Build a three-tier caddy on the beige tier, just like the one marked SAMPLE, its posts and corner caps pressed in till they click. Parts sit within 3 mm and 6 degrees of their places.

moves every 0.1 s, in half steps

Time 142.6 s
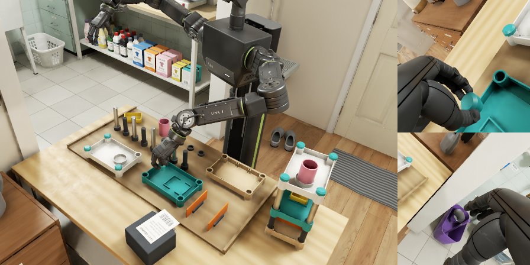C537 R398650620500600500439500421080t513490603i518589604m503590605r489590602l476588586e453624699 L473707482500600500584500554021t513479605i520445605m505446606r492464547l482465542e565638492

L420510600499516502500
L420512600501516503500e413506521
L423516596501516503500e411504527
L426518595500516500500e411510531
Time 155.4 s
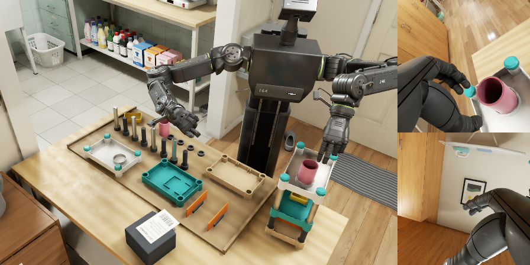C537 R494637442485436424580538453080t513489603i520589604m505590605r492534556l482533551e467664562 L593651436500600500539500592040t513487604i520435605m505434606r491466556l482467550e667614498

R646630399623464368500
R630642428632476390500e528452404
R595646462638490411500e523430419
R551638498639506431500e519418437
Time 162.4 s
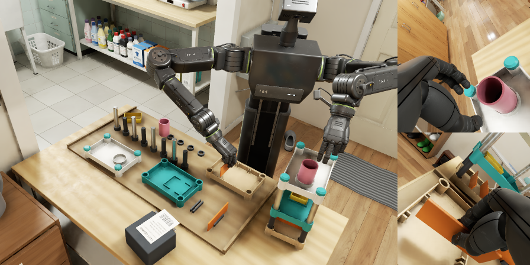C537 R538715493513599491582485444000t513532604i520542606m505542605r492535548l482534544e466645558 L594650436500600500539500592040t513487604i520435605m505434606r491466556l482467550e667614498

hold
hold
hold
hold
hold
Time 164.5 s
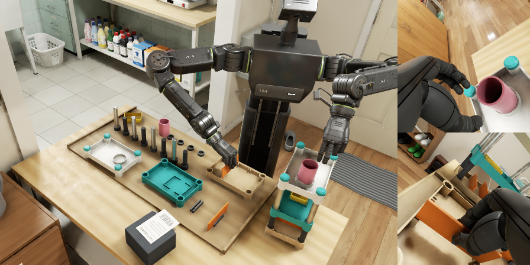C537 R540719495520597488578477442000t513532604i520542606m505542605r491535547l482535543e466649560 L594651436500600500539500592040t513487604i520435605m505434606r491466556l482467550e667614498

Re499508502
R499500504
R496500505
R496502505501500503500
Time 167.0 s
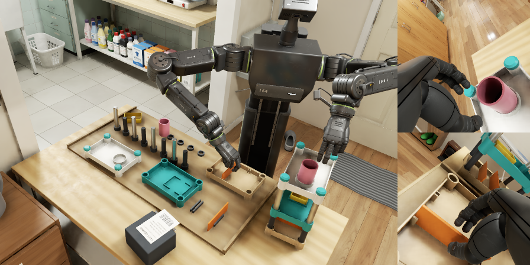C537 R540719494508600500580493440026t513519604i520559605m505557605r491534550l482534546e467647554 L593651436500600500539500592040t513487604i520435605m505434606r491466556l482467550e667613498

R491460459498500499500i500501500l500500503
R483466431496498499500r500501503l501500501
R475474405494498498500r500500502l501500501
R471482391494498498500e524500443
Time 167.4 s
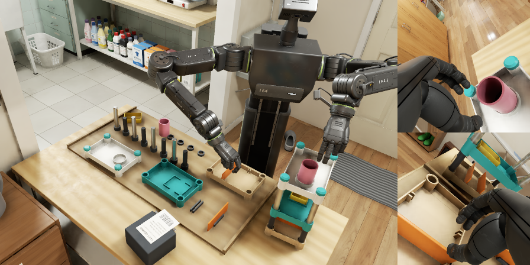C537 R537712483509600498580492441028t513519604i520560605m505559605r491534554l482533549e469646550 L594651436500600500539500592040t513487604i520435605m505434606r491466556l482467550e667613498

R469490384494498498500l500500501e533510435
R468494383492498497500l500500501e535516434
R468500383492498497500
R467504385492498497500
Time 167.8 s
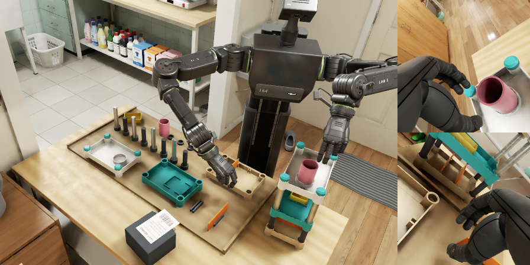C537 R531711462511599495581489442028t513519604i520560605m505560605r491534555l482533550e475648539 L594651436500600500539500592040t513487604i520435605m505434606r491466556l482467550e667613498

R470512389494498498500
R471516397494498498500
R479522419
R484524446496500501500
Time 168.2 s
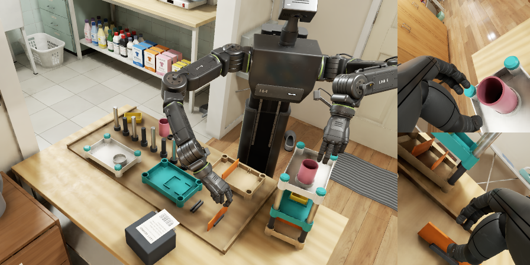C537 R526714443513599493582486444028t513519604i520560605m505560605r491534555l482533550e484655528 L594651436500600500539500592040t513487604i520435605m505434606r491466556l482467550e667613498

R492518474
hold
R500502500
hold
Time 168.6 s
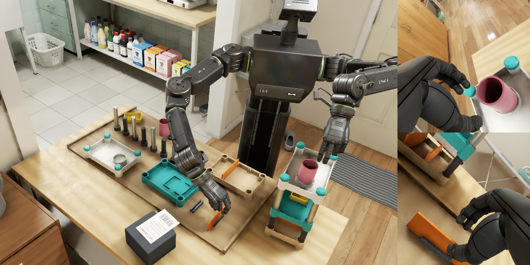C537 R525716440512599492582485444028t513519604i520560605m505560605r491534555l482533550e487658525 L594650436500600500539500592040t513487604i520435605m505434606r491466556l482467550e667613498

hold
R502512501498500499500t500502500i500499500m500497500
R504526501t500504500i500497500m500495500
R503540503t500504500m500495500e513520492
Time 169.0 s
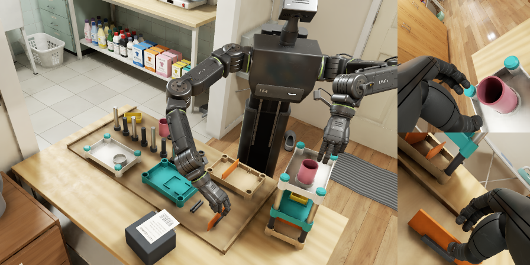C537 R525719439513599491582485445023t513521604i520558605m505556605r491534555l482533550e488659525 L594651436500600500539500592040t513487604i520435605m505434606r491466556l482467550e667613498

R501544503498500499500t500504500i500497500m500495500
R501540503t500503500i500497500m500495500
R501530503t500503500i500497500m500495500
Rt500503500i500497500m500495500
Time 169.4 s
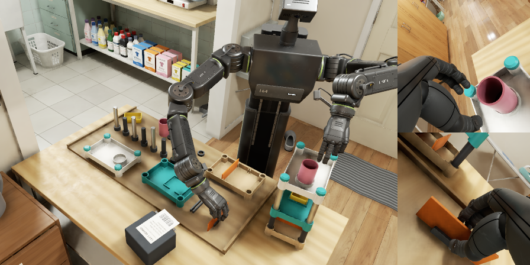C537 R525726439513599491582484445015t513525604i520554605m505550605r491534555l482533550e489663524 L594651436500600500539500592040t513487604i520435605m505434606r491466556l482467550e667613498

Rt500503500i500497500m500495500
Rt500504500i500497500m500495500
R501498503i500497500m500495500
Rt499504501i500496501m500495500
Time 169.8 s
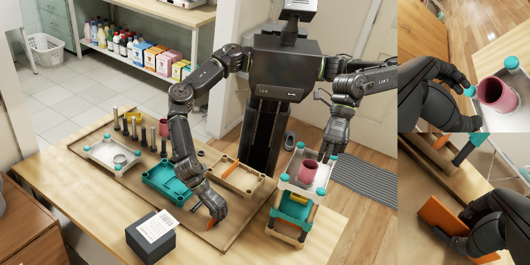C537 R525726439513599491582484445006t513529604i520551605m505545606r491534555l482533550e489663524 L594651436500600500539500592040t513487604i520435605m505434606r491466556l482467550e667613498

Rt499504500
Rt500505500i500495500m500500499
Rt500501499i500493499
hold
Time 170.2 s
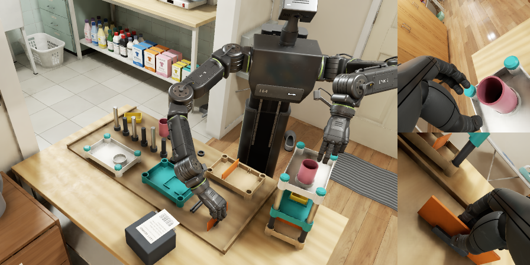C537 R525726439513599491582484445002t513531605i520545606m505545605r491534555l482533550e489663524 L594651436500600500539500592040t513487604i520435605m505434606r491466556l482467550e667613498

Rt501516494i498493497m499490496r500500499l500500499
Rt504533483i496487493m498483491r500500498l500500498
Rt507543471i495481489m497478486l501500498
R501496503r500500498l501501498
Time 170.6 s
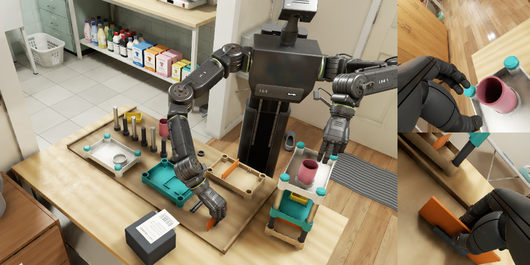C537 R525726440513599491582484445000t513533604i518544605m506543605r492534553l482533548e489663524 L593651436500600500539500592040t513487604i520435605m505434606r491466556l482467550e667613498

R501484503m497479485r500500498l501501498
R503466503r500500498
R511454518t506540472r500500498l500500498
R521452537
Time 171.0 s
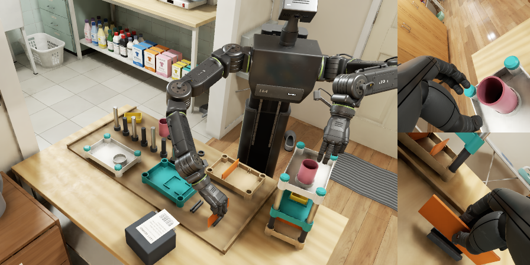C537 R526721441513599491582484445000t513533604i519544605m506543605r492534551l482534546e488661525 L594651436500600500539500592040t513487604i520435605m505434606r491466556l482467550e667613498

R535456565i496481489m497478484r500500498l500500498e456458538
R548464590e450456548
R556472608r500501498l500501498e454454550
R563478614 Le497508495
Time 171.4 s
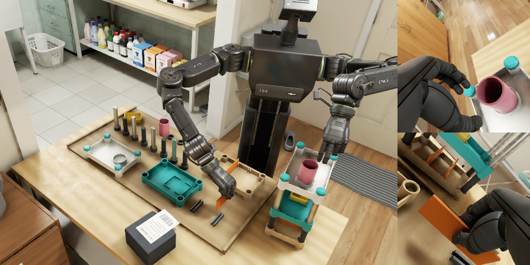C537 R534715456512599490582484444000t513533604i519544605m505543605r492534549l482534544e479653534 L594650436500600500539500592040t513487604i520435605m505434606r491466556l482467550e667613498

R564484617503500499500
R564492617r500501499e476460532
R563498614
R561504607
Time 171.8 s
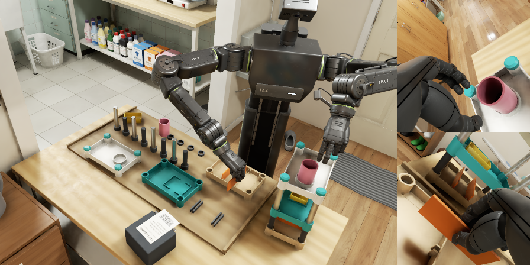C537 R545714476513599491581484444000t513533604i519544605m505543605r492535548l482535543e473645541 L594650436500600500539500592040t513487604i520435605m505434606r491466556l482467550e667614498

R550512589502498501500
R538518563
R521514537
R511508516
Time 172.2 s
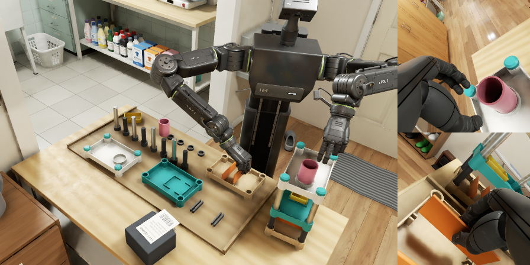C537 R550716486512599491582485444000t513533604i519544605m505543605r492535548l482535543e472644543 L594651436500600500539500592040t513487604i520435605m505434606r491466556l482467550e667614498

hold
hold
hold
R504500501504496506500
R504502501508494509500t505539473i496482490m497477483r500501499
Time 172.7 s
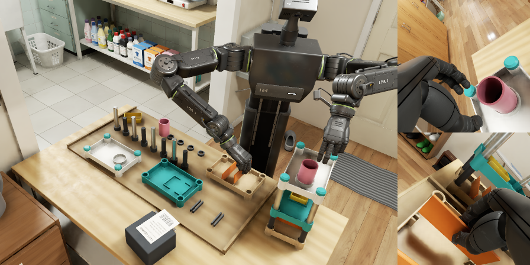C537 R551717486512599492582486445000t513533604i519544605m505543605r492535548l482535543e473644542 L594651436500600500539500592040t513487604i520435605m505434606r491466556l482467550e667614498

R504504501504494499500
R501504503499496485500
R499508504491500476500e487532525
R494510504487502477500e485542531
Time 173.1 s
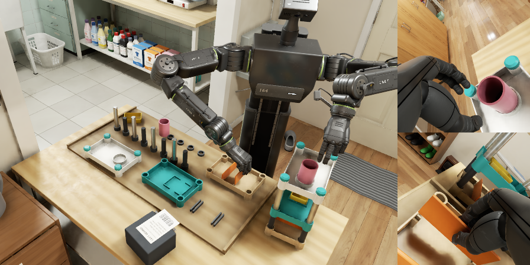C537 R551717486517598493583482447000t513533604i519544605m505543605r492536547l482535543e472645543 L594651436500600500539500592040t513487604i520435605m505434606r491466556l482467550e667614498

R494510504
R496506501494500494500
R500504500493500502500
R504504501492500506500
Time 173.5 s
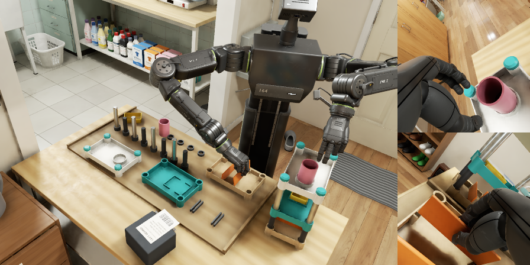C537 R550719486523597488581474448000t513533604i520544605m505543605r492536547l482535543e471649546 L593650436500600500539500592040t513487604i520435605m505434606r491466556l482467550e667614498

R505502504492500506500
R503504505
R500502506
R497502508
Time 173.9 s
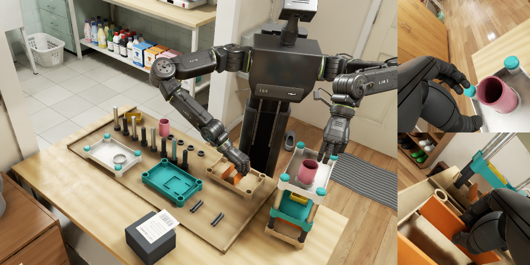C537 R550720486521597484582474449000t513533604i520544605m505543605r492536547l482535543e471649546 L594651436500600500539500592040t513487604i520435605m505434606r491466556l482467550e667614498

R497502508501500503500
R500502506503500505500i496483490m497477482
R503504503509500511500
R508506501513500517500
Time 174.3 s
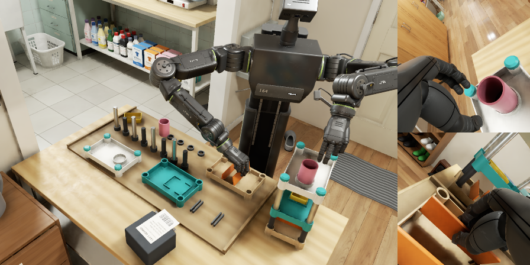C537 R550720487518597486583477448000t513533604i519544605m505543605r492536547l482535543e471649546 L594651436500600500539500592040t513487604i520435605m505434606r491466556l482467550e667614498

R509510497514500520500
R509514497515500518500
R505516497511502512500
R504514501
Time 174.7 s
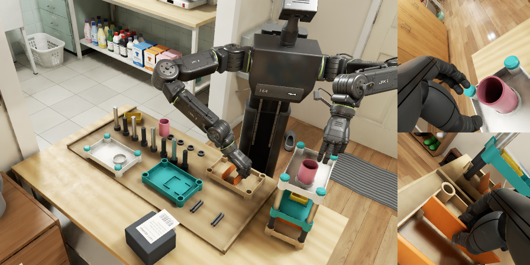C537 R551723486508600495584490447000t513533604i519544604m505542605r492536547l482535543e474648540 L594651436500600500539500592040t513487604i520435605m505434606r491466556l482467550e667614498

R501510503
hold
hold
hold
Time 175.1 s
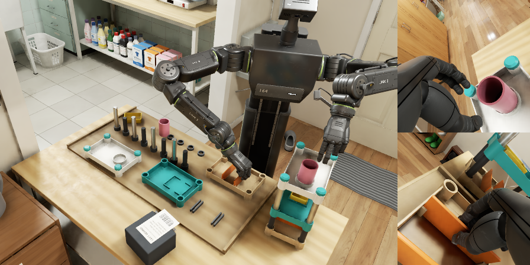C537 R551724486507600495584491446000t513533604i519544605m505543605r492536547l482535543e474649539 L594651436500600500539500592040t513487604i520435605m505434606r491466556l482467550e667614498

R501498503t502531482i497487494m498481487
Rt500512496i499496498m499493496
Rt500499500i500501500m500501500
Rt500499500i500501500
Rt500499500i500501500m500501500
R501494503t500498500i500502500m500502500
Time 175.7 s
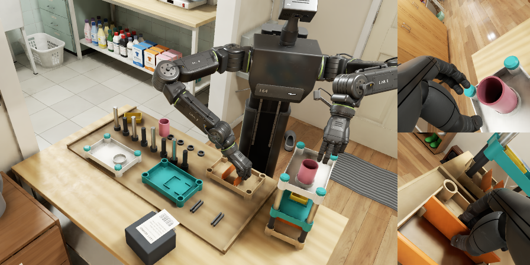C537 R551724486507600495584491446003t513530605i519546605m505545606r492536547l482535543e474649539 L594651436500600500539500592040t513487604i520435605m505434606r491466556l482467550e667614498

R501478503t500495500i500506500m500507500r500499501l500500501
R501462503499500502500t500490499i500512500m500514499r500500503l501498502
R501452503503500505500t500486500i500516501m500517500r500499503l500498504
R504450501504498508500t500486500i501516501m500515500r500497504l500499503
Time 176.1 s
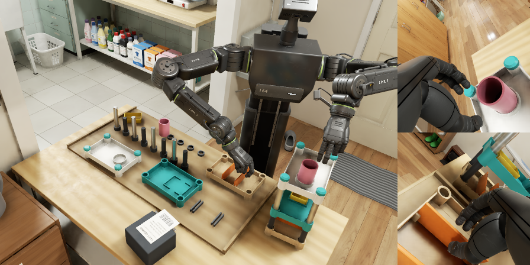C537 R551718486506600496584493446029t513519604i519560605m505560605r492535550l482533546e474647540 L593651436500600500539500592040t513487604i520435605m505434606r491466556l482467550e667614498

R504452499507498511500i500509500r500499505
R504456501509500511500r500499504l500500501
R504470501l500500501
Rr500500502l500500501
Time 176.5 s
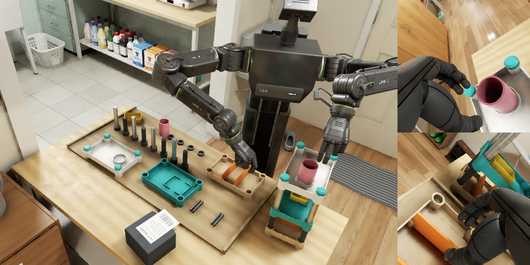C537 R551711486500600500584500446042t513512604i519567605m505566605r492534554l482533547e475642539 L594651436500600500539500592040t513487604i520435605m505434606r491466556l482467550e667614498

Rl501500501
Rl501500502
hold
hold
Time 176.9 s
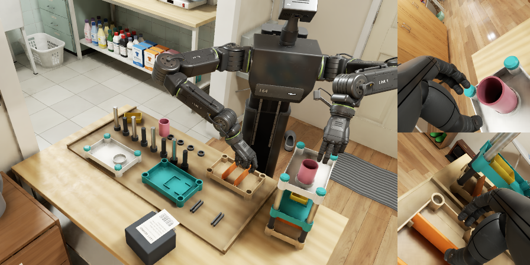C537 R551711486500600500584500446042t513512604i519567605m505567605r492534556l482533549e475642539 L594651436500600500539500592040t513487604i520435605m505434606r491466556l482467550e667614498

Rl500500501 B500500496
B499500485
B499500469
B498499455
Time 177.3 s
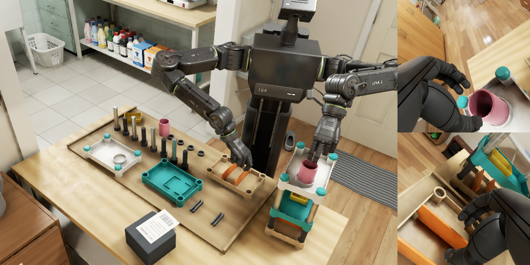C537 R545711489500600500581500441042t513512604i519567605m505567605r492534556l482533550e473642545 L584651437500600500545500589040t513487604i520435605m505434606r491466556l482467550e663614495

B497499444
B497499435
B497500429
B497500428
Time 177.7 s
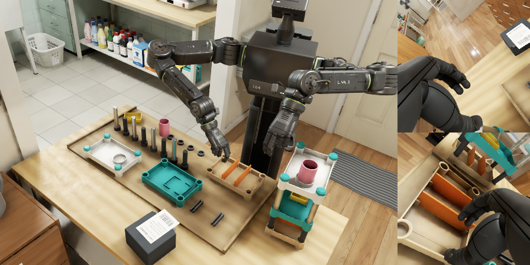C537 R526711502500600500568500426042t513512604i519567605m505567605r492534556l482533550e466642570 L554651443500600500562500579040t513487604i520435605m505434606r491466556l482467550e644614485

B496500430
B497499435
B497499443
B498500455
